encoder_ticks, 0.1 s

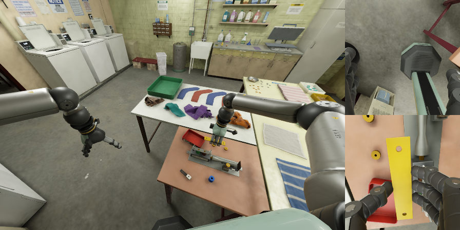R joints 86 53 -106 86 -72 2 -27, 529 -362 1010, -6 3 -100, -87 48 7, 24, tips 0 -22 145, 23 20 146, 0 20 147, -23 20 147. L joints 111 50 -118 110 -75 8 -122, 499 284 1132, 0 0 -100, 0 -100 0, 126, tips 0 76 145, 23 -74 147, 0 -74 147, -23 -74 147. Torso joints 925. Base. Camera 138 -14 1656, 72 -12 -69, -16 -99 0
3025,2647,846,3030,1224,2070,1736,24,0,-22,145,23,20,146,0,20,147,-23,20,147,3307,2617,708,3296,1199,2144,656,126,0,76,145,23,-74,147,0,-74,147,-23,-74,147,925,0,0,2048

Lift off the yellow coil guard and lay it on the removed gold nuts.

3003,2641,810,2929,1274,2096,1649,9,0,-14,142,23,17,145,0,16,145,-23,15,145,3305,2616,708,3295,1201,2142,655,126,0,76,145,23,-74,147,0,-74,147,-23,-74,147,926,0,0,2048
